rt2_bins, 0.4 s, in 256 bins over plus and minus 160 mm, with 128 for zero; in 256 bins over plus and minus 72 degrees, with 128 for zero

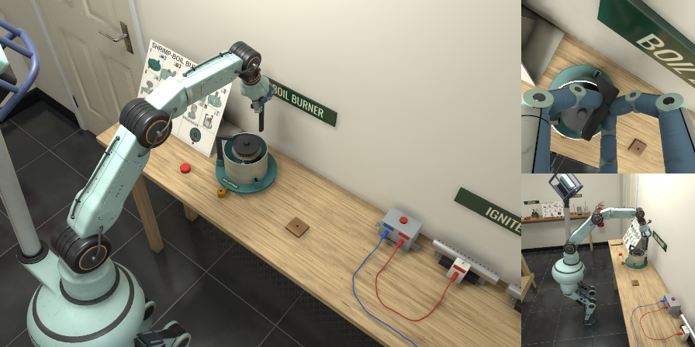R 678 -47 277, 35 4 -93, 4 -100 -3, 6, tips 0 -15 132, 5 7 130, -8 5 132. Base. Camera -253 -797 1330, 50 40 -76, 63 -78 0

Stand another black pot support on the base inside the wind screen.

0 129 127 96 127 127 131 255 128 128 128 128 128 128 128 128 128 128 128 128
